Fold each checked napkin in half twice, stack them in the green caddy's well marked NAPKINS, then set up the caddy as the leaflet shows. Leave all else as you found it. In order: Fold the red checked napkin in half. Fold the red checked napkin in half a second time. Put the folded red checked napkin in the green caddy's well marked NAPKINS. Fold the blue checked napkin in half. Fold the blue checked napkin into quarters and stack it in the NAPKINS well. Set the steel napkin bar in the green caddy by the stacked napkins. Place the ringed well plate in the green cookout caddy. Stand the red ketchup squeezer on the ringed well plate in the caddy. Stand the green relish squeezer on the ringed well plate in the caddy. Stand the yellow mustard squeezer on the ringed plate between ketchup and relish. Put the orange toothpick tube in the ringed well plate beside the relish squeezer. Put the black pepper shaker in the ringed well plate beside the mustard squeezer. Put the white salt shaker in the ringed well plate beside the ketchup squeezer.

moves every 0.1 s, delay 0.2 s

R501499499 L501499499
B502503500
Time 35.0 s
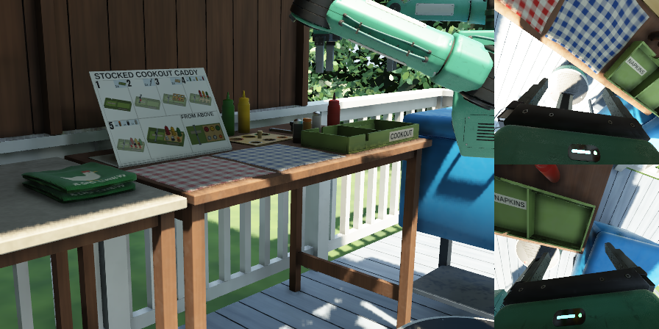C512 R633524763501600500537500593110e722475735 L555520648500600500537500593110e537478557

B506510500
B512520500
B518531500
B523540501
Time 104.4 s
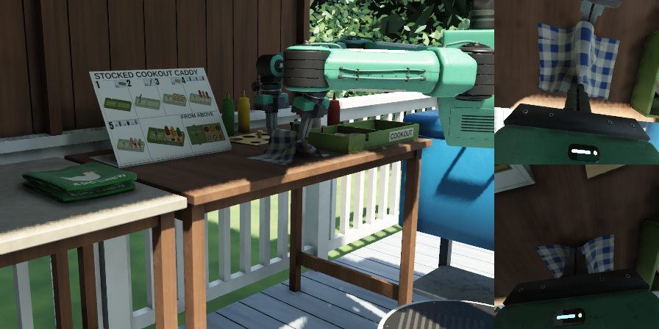C512 R520572682503600496576500565002e592507740 L541570660480595523576500565003e532513556

R501457500 L502457500
R501450500 L502451500
R502450501 L502449501
R505450503 L506451506e503472509
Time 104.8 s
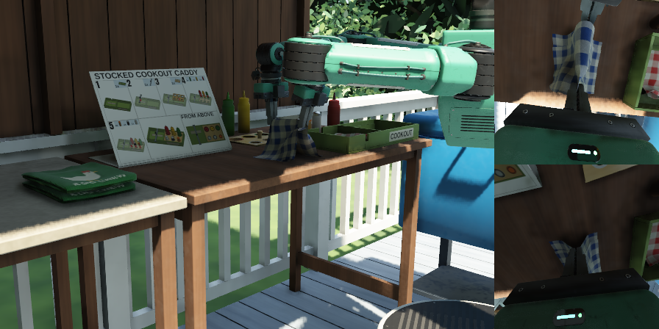C512 R519558682503600496576500565002e593499739 L541557659479595523576500566003e533505555

R511454508 L514455512
R524464519e517481518 L526468522499499500500
R536477530500499499500e527487532 L538481533500498500500
R544488539500498499500e535495542 L546491541500498501500
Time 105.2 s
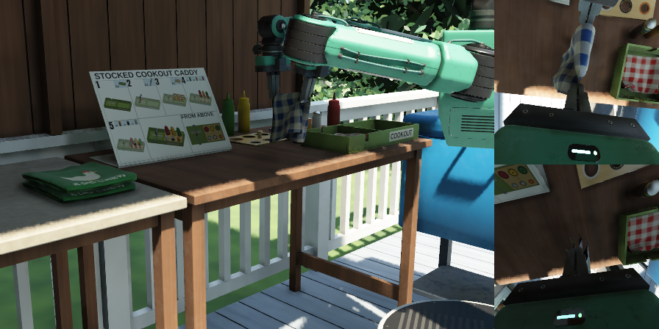C512 R522539685503600496576500565002e598490742 L545537662480595523575500566003e534494562

R549496542e539501545 L549497543500498500500
R551499542500498499500e543505545 L549499542500498500500
R548501539499498499500e543506540 L547501539
R540510533 L539509532501499500500
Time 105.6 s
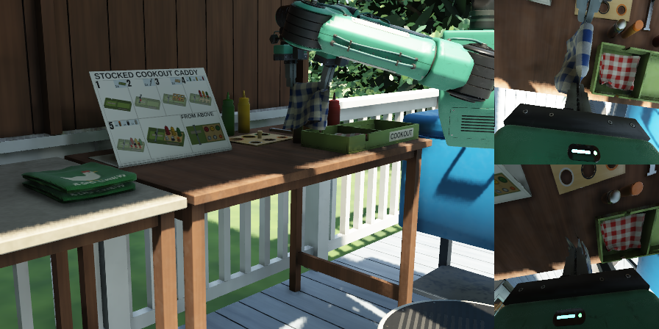C512 R540534700503600497574500567002e614489760 L563534679479595522573501568003e536488586

R530520525500499499500 L529519524
R521530516 L519530516
R515534512 L514534512
R515535512 L514535512500500500500
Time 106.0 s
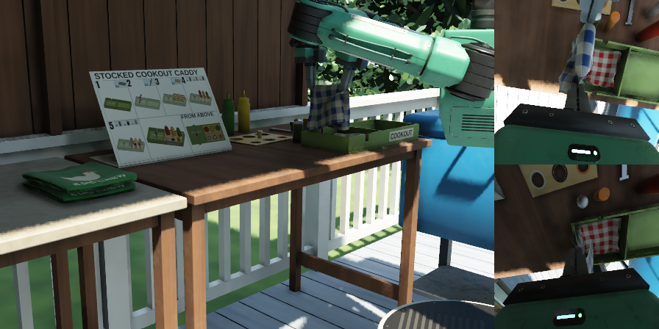C512 R556540713504600496573500569002e627494772 L578540692478595522572501569003e539489602

R517534515 L517533515
R520531517e522514514 L520531517
R521529519 L521530518
R522528519 L521528519
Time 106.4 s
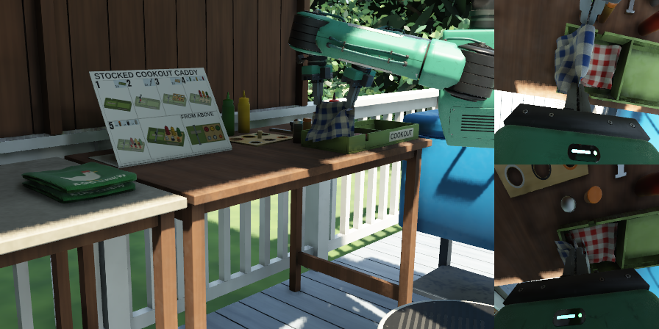C512 R562555719504600496573500569002e635501777 L585555698478595521572501569003e542496613

R522528519 L521528519
R520527518 L520527517
R518524516 L518524516
R516521513 L515521513
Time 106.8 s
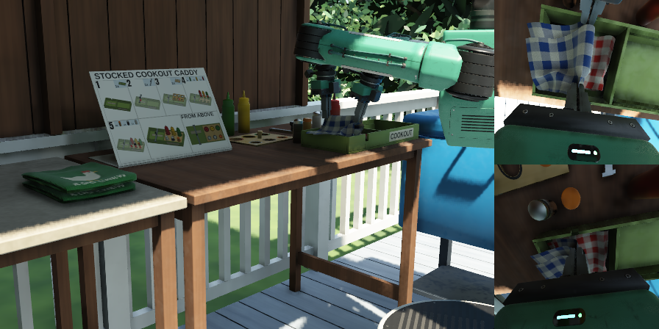C512 R571567727504600496573500568002e646507783 L593567706478595521572501569003e547502624

R514517511 L513517511
R511514509 L511515509
R509512508 L509513507
R506509505 L506508504
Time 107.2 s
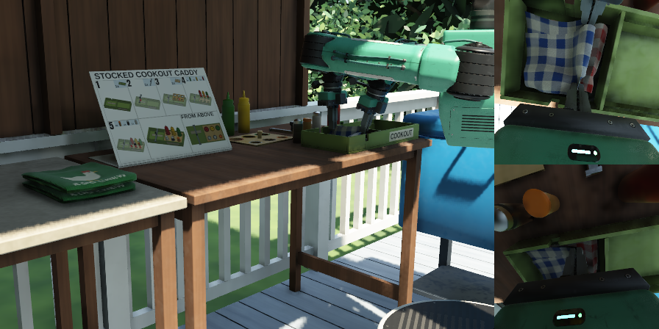C512 R577576733504600496573500569002e653511785 L600576712478595522572501569003e551507632

R503505501500500500513 L503504501501500500512
R501501499 L501501500
L500500499500500500500
hold
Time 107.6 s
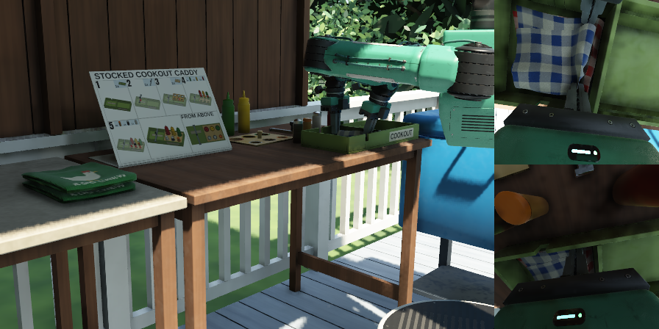C512 R579579735504600496573500568014e655512786 L602579714478595522572500569014e552509633

R501497499500500500507 L501497499500500500507
R501489499 L501489499
R501480499e502490500 L501481499
R500472498 L500473498
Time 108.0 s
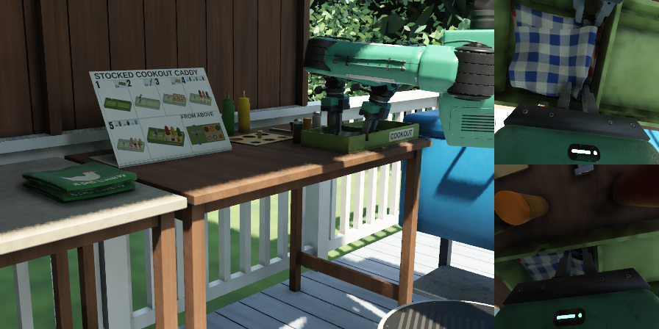C512 R579579735504600496573500568022e655512786 L602579714479595522572500569022e552508633

R499466497501500500504 L499466497500500500505
R496461494 L496460494
R492457491500500500503 L493457492
R489454488 L490454489
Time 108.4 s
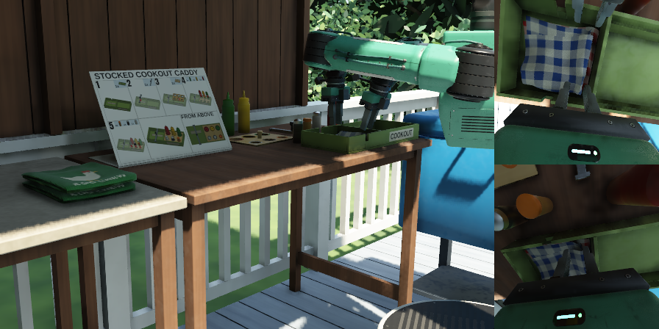C512 R579567735504600497573500568026e655506785 L601567713478595522572500569027e551501631

R488453487e484480493 L488453487500500500503
R491463489e486482493 L491463489
R494476493 L495477493
R498490496 L498490497
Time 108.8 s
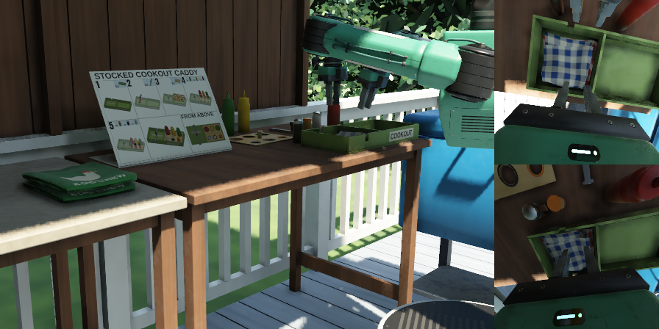C512 R574548731504600496573500569029e649499782 L597548709479595522572500569030e549492624

hold
R500499499
hold
L501499498
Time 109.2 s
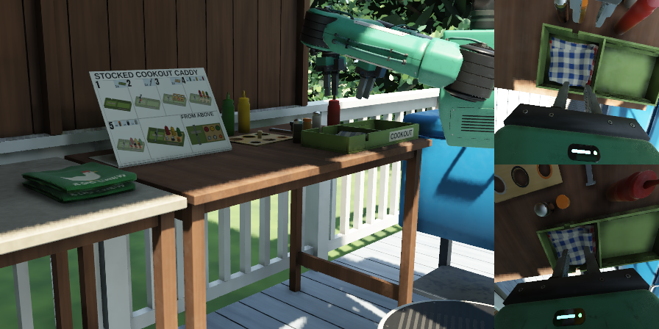C512 R573545730504600496573500569029e648498782 L596545708479595522572501569030e549491623

R501499498
L501499498
R501499497 L500499497
hold
hold
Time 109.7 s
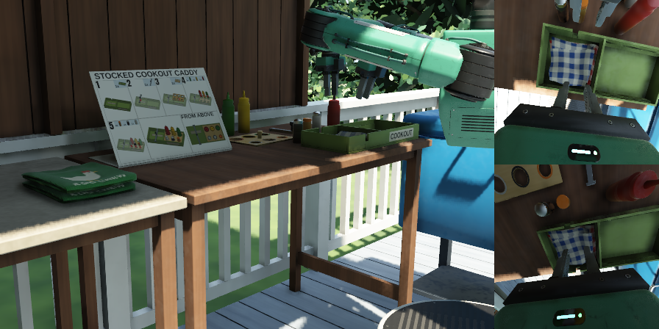C512 R573544729504600496573500569029e648498782 L596545708478595522572501569030e549490623

hold
R501492499500503500500 L501492499500498500500
R500485500501508500503 L500483496500496499500
R498479504501513501500 L497473487501493497500
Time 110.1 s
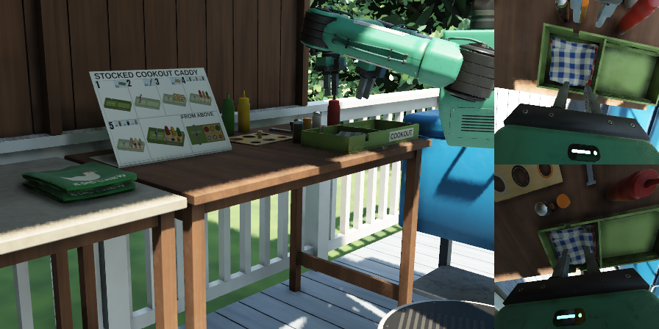C512 R573544729504600496574500568029e648497782 L596544708478595521572501570030e549490623

R495479509501518500500 L492469475501490495500
R490487520501522500500 L485476459501488495500
R485499529502524500505 L479486446500487495500
R480510540502527500500e501503501 L476492439500487495500
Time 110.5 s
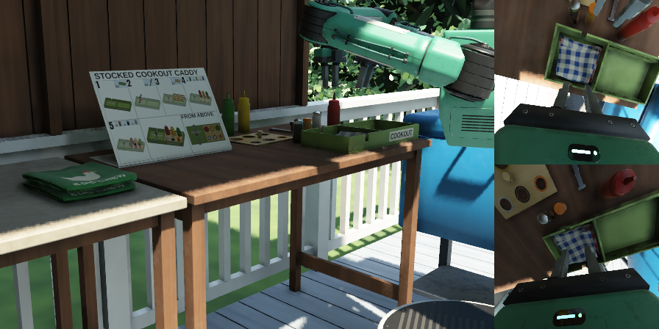C512 R571536734503600496588499548032e648495781 L592533698481596520562496578030e545486614

R477516547502529500503e497504500 L476494437499487495500
R475519550502530501500e495507500 L477495437499487495500
R475521551502530501504e491508499 L477495437499487495500
R475520551502529501500 L477494436499486496500
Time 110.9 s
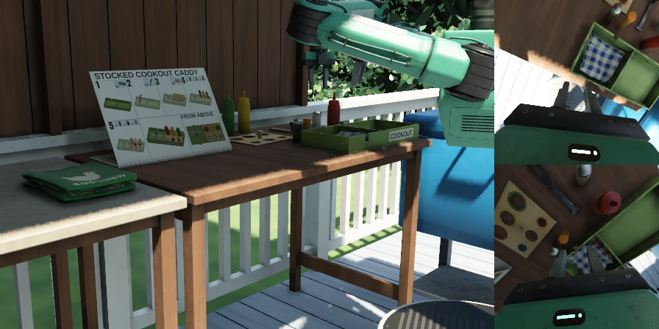C512 R561543753503600497600498509040e648496782 L582530673484597517546492589030e537487589

R475520550502529501503 L476494436499486496500
R476521549502530501500 L476495436499487496500
R477524546502530501500 L476495436498487495500
R482530536502529502500 L476495436498486495500e514512427
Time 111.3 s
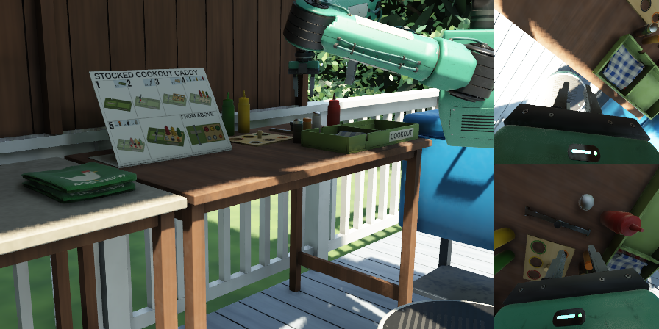C512 R551552774502600498594498466047e643500781 L571528648487598514528490596030e535491559

R488534523502527502500 L476494436498486496500e520511429
R495529511501519501500 L477494436498487496500e525513431
R498519504501511501500 L477494437498487496500
R500509500501505501500 L476494437498486497500
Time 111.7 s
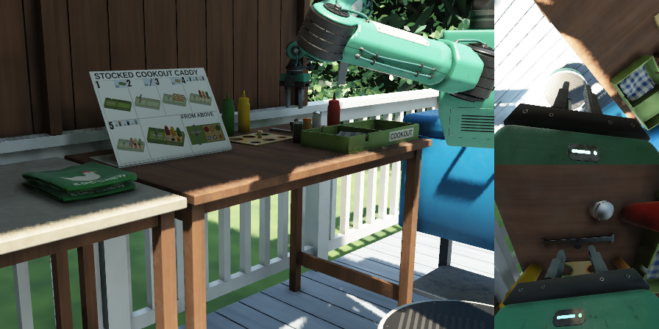C512 R545565785500600499576499435047e638505779 L561526622491599509508491599030e542496530

L476494436498486497500
L476494436498486497500
R501499499 L477495437498487497500e539512456
L477496439497487497500
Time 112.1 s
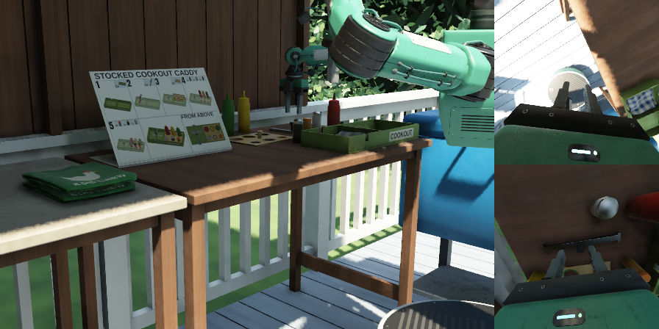C512 R545567785500600500572500431047e638506780 L550524596495600506488493599030e557503506

L478498442497487497500
L482510453497487497500
L488522467497488498500
L494524483498491499500
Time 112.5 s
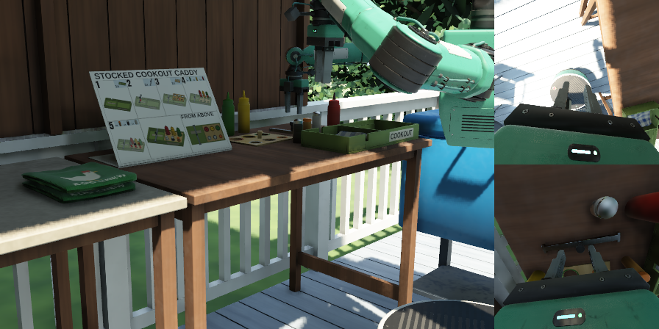C512 R545567785500600500573500431047e638506780 L541524573499600503469497595030e571508492

L498519494499494499500
L500511499
L501504500499499500500
hold
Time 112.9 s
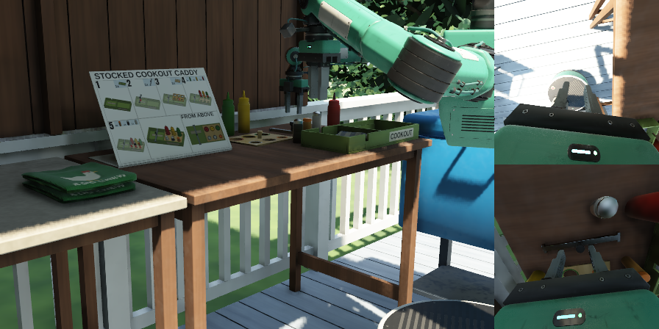C512 R545567785500600500573500431047e638506780 L539532569500600501460500592030e575511489

hold
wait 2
R501499501 L501499501
R501499502 L501499502
hold
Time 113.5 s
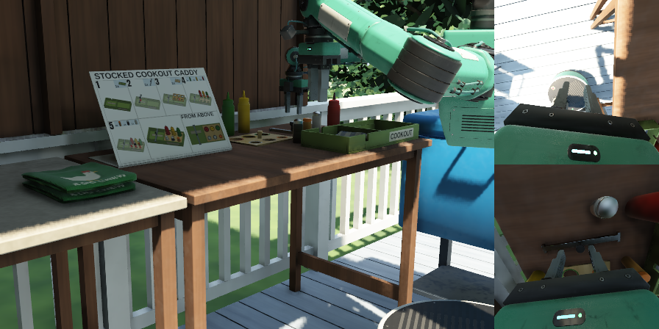C512 R545567785500600500573500431047e638506780 L539533569500600500460500592030e575511489

hold
hold
R500502495
R498506492
R497514490
